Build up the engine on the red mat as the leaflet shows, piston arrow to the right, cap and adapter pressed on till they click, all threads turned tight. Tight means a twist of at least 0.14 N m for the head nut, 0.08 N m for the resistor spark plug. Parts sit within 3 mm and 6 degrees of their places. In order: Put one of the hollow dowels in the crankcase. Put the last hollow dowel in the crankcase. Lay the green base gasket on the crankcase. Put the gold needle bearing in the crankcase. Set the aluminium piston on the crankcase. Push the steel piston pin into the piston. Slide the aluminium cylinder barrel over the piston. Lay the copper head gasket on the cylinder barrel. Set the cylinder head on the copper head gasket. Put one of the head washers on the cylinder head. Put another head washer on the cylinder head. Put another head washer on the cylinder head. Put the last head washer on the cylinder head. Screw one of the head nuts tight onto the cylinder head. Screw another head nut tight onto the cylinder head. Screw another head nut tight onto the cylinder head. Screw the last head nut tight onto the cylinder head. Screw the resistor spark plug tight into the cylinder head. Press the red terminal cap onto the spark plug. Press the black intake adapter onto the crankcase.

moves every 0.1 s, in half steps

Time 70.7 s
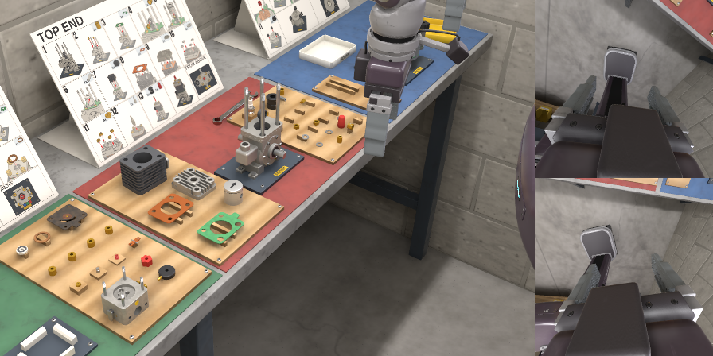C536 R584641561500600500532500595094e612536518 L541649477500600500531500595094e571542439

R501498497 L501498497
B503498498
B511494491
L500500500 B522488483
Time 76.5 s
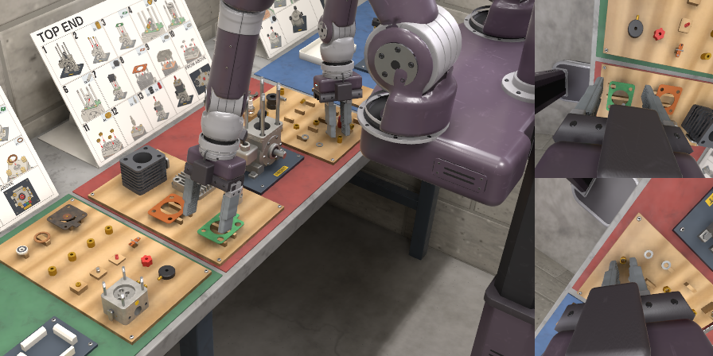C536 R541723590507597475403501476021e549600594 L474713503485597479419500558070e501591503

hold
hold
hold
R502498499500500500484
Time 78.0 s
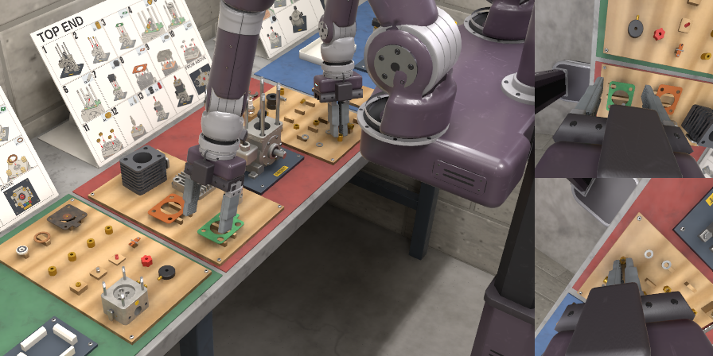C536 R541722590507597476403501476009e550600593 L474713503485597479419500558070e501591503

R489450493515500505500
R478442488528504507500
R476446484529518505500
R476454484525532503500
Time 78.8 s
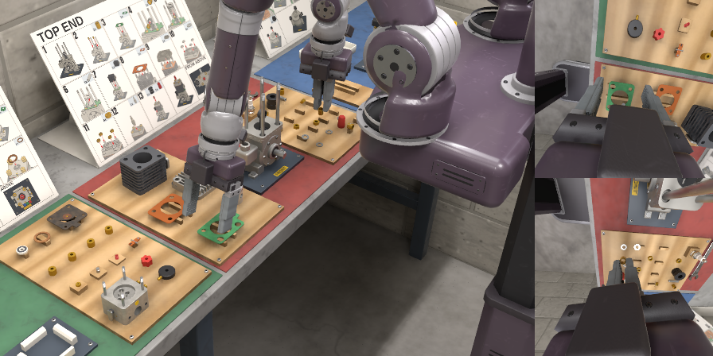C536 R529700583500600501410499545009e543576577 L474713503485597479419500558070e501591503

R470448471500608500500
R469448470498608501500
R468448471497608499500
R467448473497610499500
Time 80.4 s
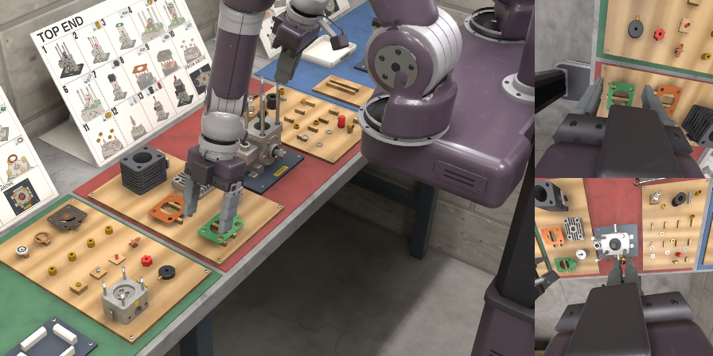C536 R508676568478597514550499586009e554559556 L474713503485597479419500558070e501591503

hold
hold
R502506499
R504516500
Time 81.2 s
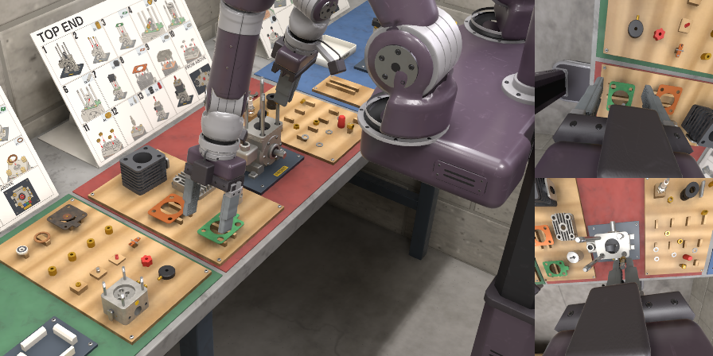C536 R508691568478597513550499586009e551571556 L474713503485597479419500558070e501591503

R503570501
R502550499
R502532499
R502520499500500500510
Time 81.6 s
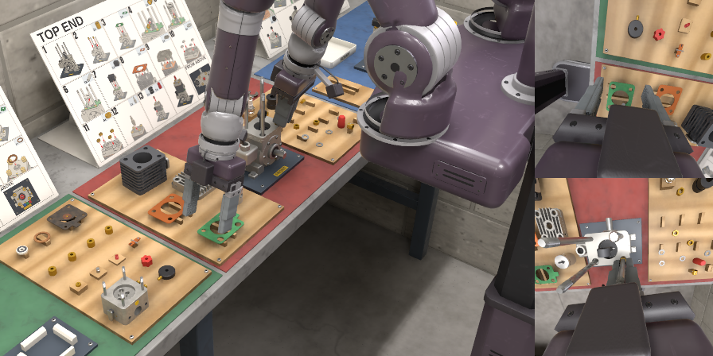C536 R508702568478597514550499586012e550582556 L474713503485597479419500558070e501591503

R503510501500500500508
hold
hold
hold
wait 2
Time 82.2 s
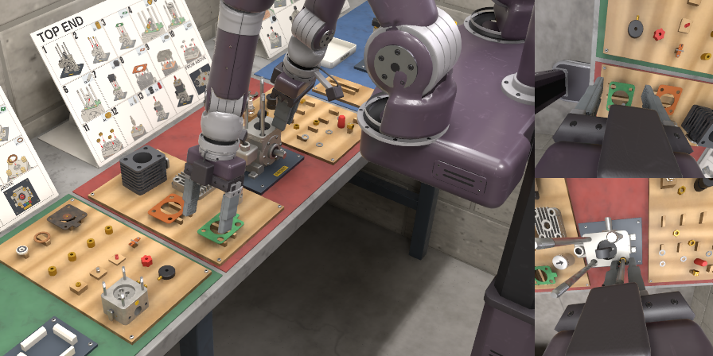C536 R508703569479597514550499586017e550584556 L474713503485597479419500558070e501591503

R515494491
R527488483
R533484482
R533484484
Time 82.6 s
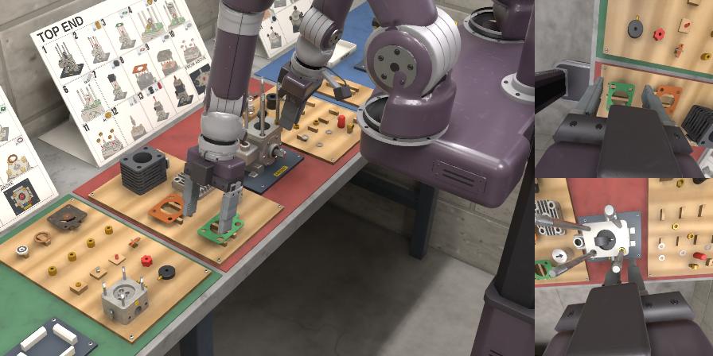C536 R513701566478597514550499586017e555582554 L474713503485597479419500558070e501591503

R524486493495500491500
R515488498489500483500
R512490504487500480504
R520494513487500480500
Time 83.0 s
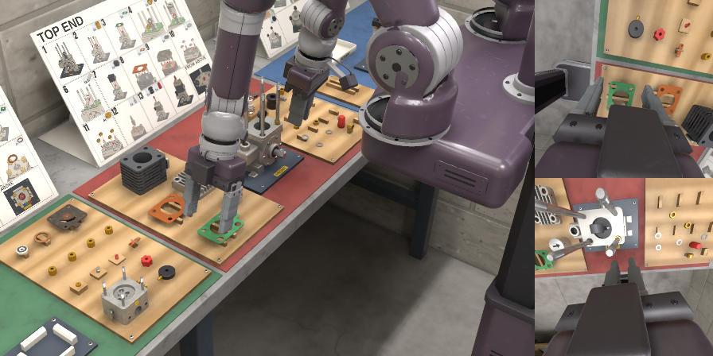C536 R516698565487599508550499586021e546575557 L474713503485597479419500558070e501591503

R530500522489500483500
R536502527492500484500
R535504535493496485500
R528512560495484491500
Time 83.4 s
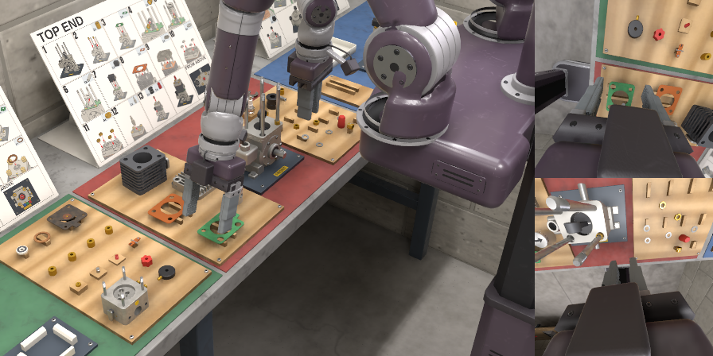C536 R522698571499600502549499587021e536572566 L474713503485597479419500558070e501591503

R513518590496470498500
R497520610500460500500
R487524621500454500500
R485524624500452500500
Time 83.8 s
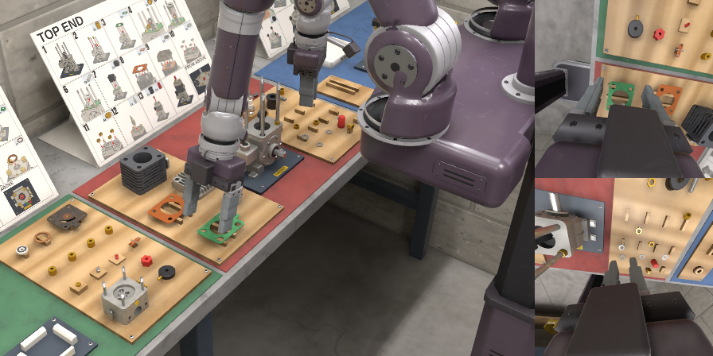C536 R522703593501600499524501597021e539578584 L474713503485597479419500558070e501591503

R485524624503452501500
R482524624503452501500
R482524624503454501500
R483524621502462508500
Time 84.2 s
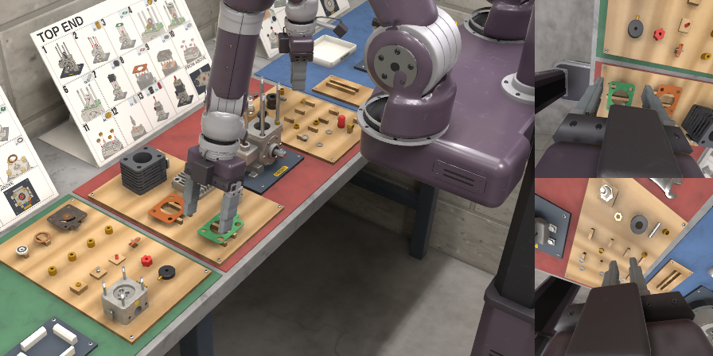C536 R518708619500600499488502599021e543589598 L474713503485597479419500558070e501591503

R482524612501472513500
R484524588499486524500
R486524561496496531500
R489526532497500530500
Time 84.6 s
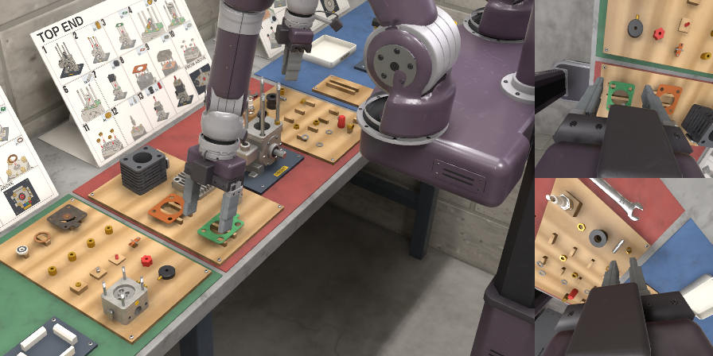C536 R514714638485599495476501597021e550601609 L474713503485597479419500558070e501591503

R494524513499500522500
R499514503500500512500
hold
hold
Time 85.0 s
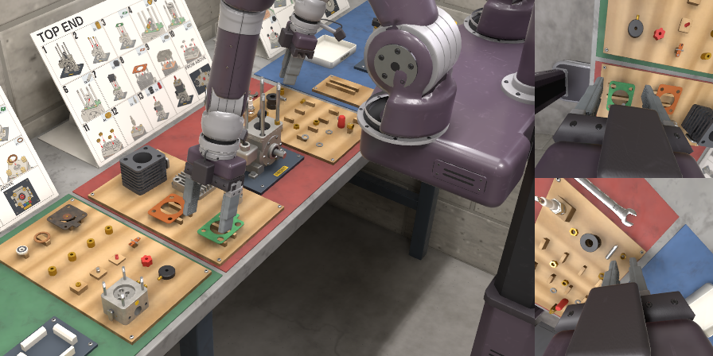C536 R513718640475597494476500597021e552605612 L474713503485597479419500558070e501591503

hold
R501498497
hold
R500498496
hold
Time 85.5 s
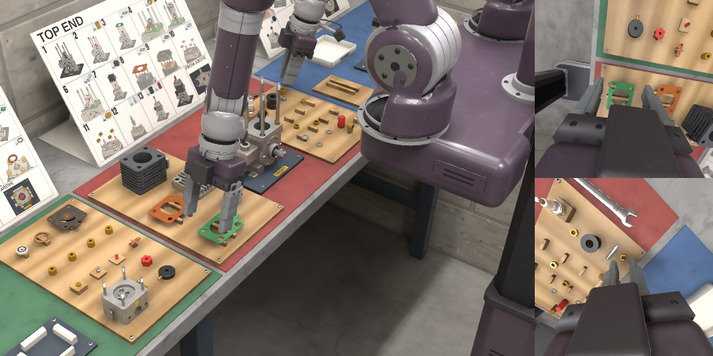C536 R513718640475597494476500597021e552604612 L474713503485597479419500558070e501591503

hold
R501502497
R502516496
R502530496
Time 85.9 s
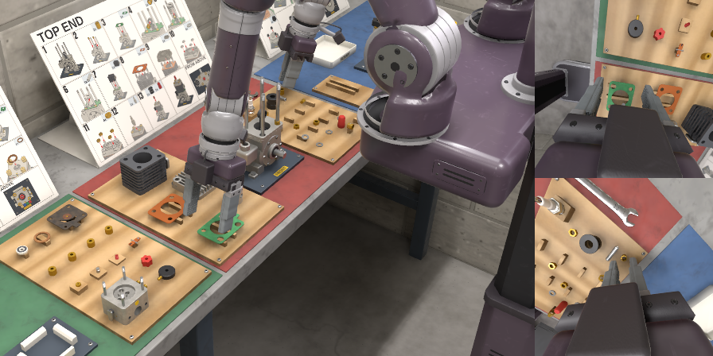C536 R513720639475597494476500597021e552606612 L474713503485597479419500558070e501591503

R502530499
R502522499
hold
R501500497500500500500
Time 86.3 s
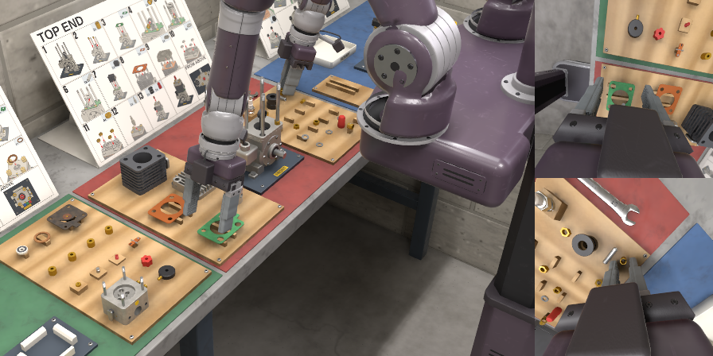C536 R513724640475597494476500597021e552611612 L474713503485597479419500558070e501591503

hold
R502498499500500500484
hold
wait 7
R502496499
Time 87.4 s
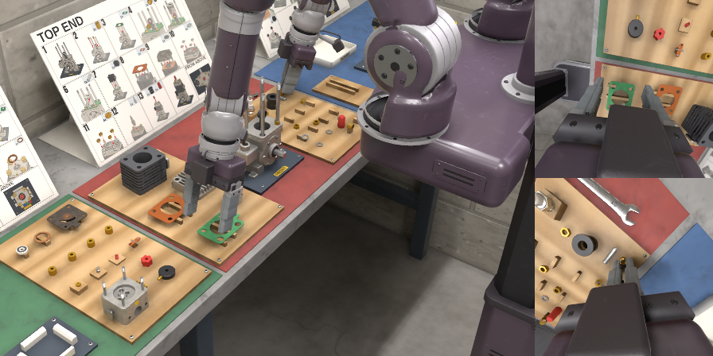C536 R513724640476597494476500597009e552611612 L474713503485597479419500558070e501591503

hold
R502498499
hold
R502496499
R501480497
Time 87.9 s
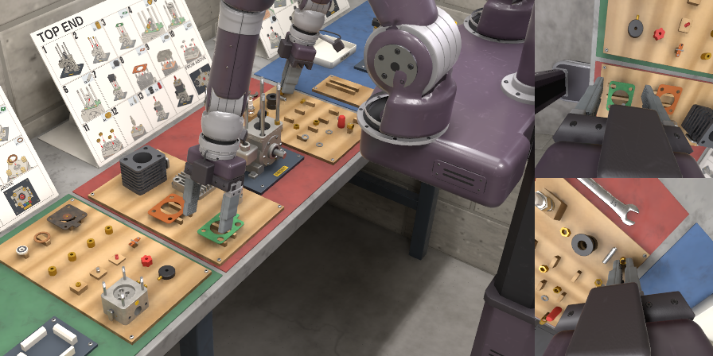C536 R513724640476597494476500597009e552611612 L474713503485597479419500558070e501591503

R501462494500502500500
R499448475500508500500
R494440452500516500500
R488430423498526501500
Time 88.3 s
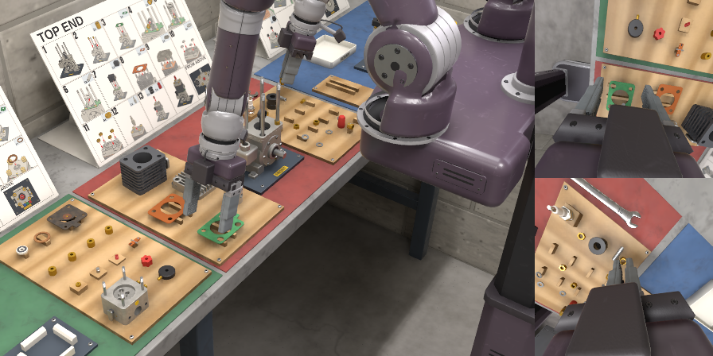C536 R512714635475597496482499598009e551599609 L474713503485597479419500558070e501591503

R483422400498534501500
R484420390499536498500
R486420386497538499500
R488420385497538499500
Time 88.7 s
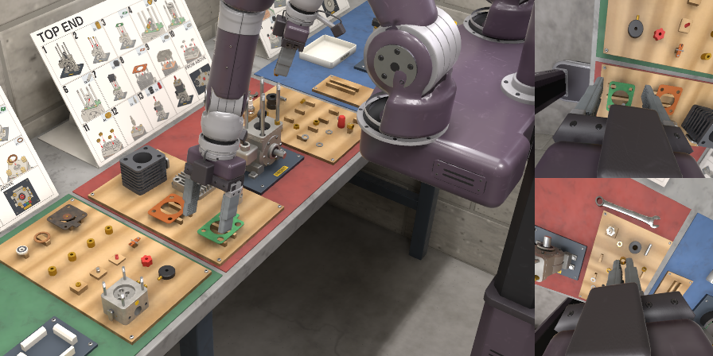C536 R508697614474597503509499600009e546577594 L474713503485597479419500558070e501591503

R489424391497536499500
R493446417497526499500
R498468447497516499500
R497478464497512499500
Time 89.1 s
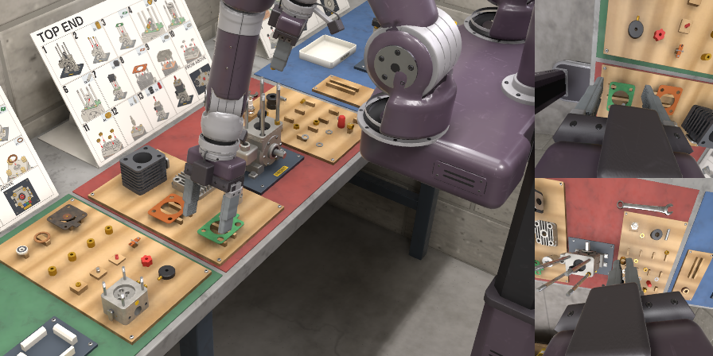C536 R506685596475597508529500596009e545565579 L474713502485597479419500558070e501591503

R497478469499512498500
R497476469499512498500e501482471
R495474465499512498500e509484469
R500466458500516500500e514478458
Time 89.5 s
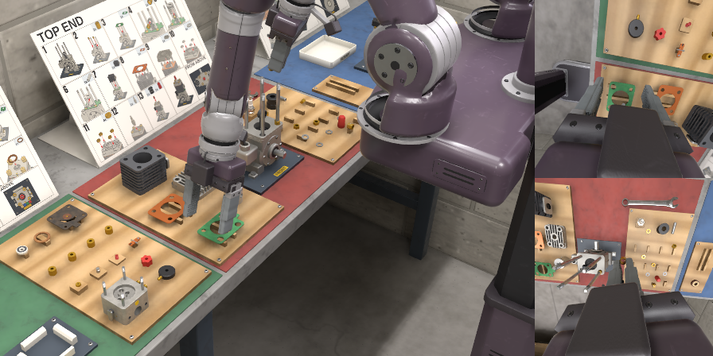C536 R505682590476597508536501593009e545562574 L474714503485597479419500558070e501592503

R496454444502522499500
R492460430502524499500
R489466425503524501500
R489476413500528500500
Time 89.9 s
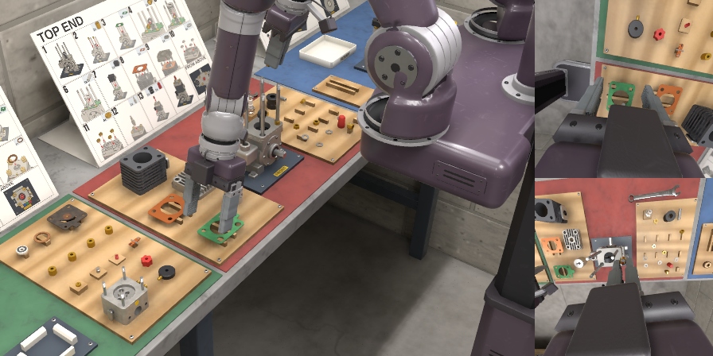C536 R503673577478597513550499586009e547556562 L474713503485597479419500558070e501591503

R486486398498532501500
R490500408498526501500
R495514435498518501500
R501524467497510499500
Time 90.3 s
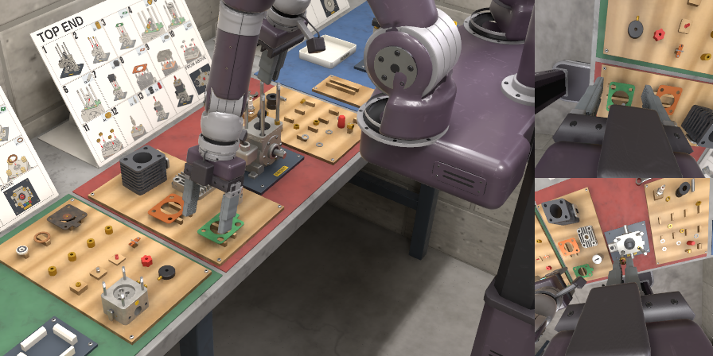C536 R500673559481597518566499575009e546556549 L474713502485597479419500558070e501591503

R503526489
R502518499
hold
hold
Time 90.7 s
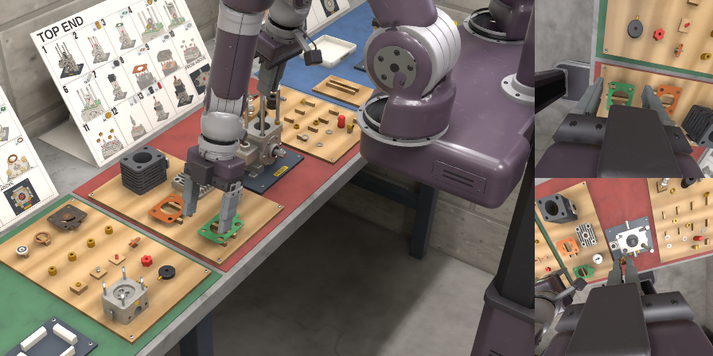C536 R500677557482597517567500574009e543559548 L474713503485597479419500558070e501591503

hold
hold
hold
R504498502
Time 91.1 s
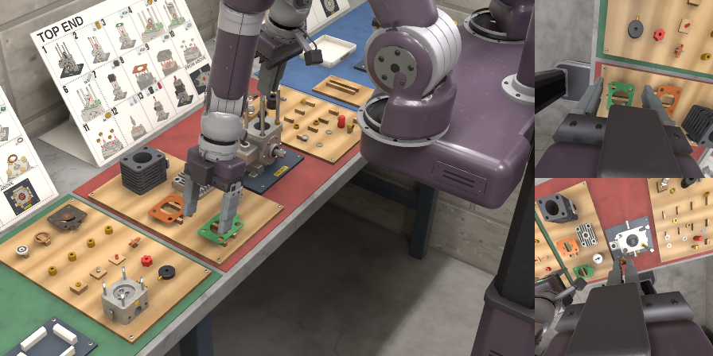C536 R500677557482597517567500574009e543559548 L474713502485597479419500558070e501591503

R503500505
hold
hold
hold
R503504498
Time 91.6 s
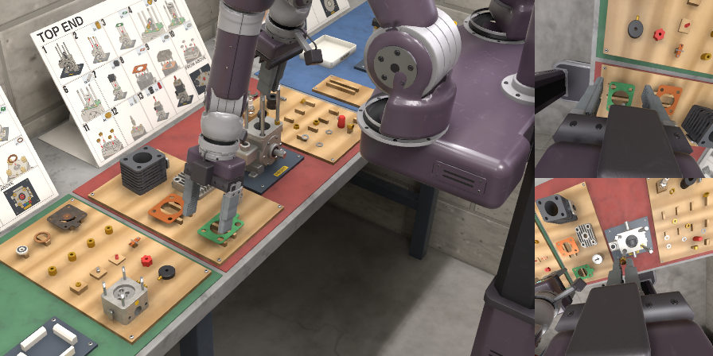C536 R500677558482597517567500574009e543559548 L474713503485597479419500558070e501591503

R505514497
R504534500501500502500
R503554501
R503574501
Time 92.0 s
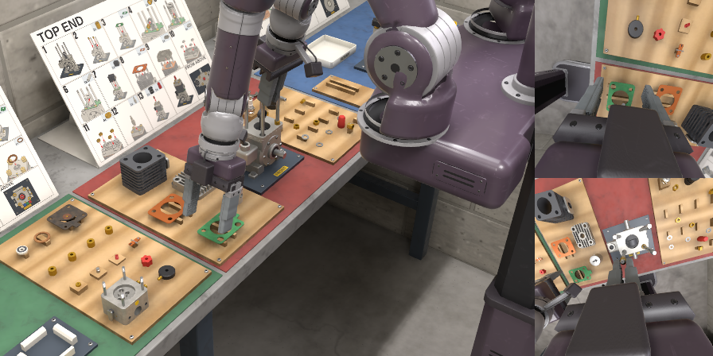C536 R500684558481597517567500574009e539564548 L474713503485597479419500558070e501591503

R503584501
R503572501
R504550500
R504532500
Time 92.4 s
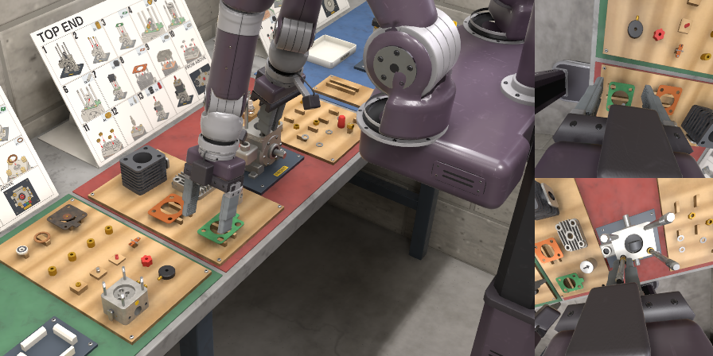C536 R500700558481597517567500574009e534578548 L474713503485597479419500558070e501591503

R503520501500500500510
R503510501500500500508
hold
hold
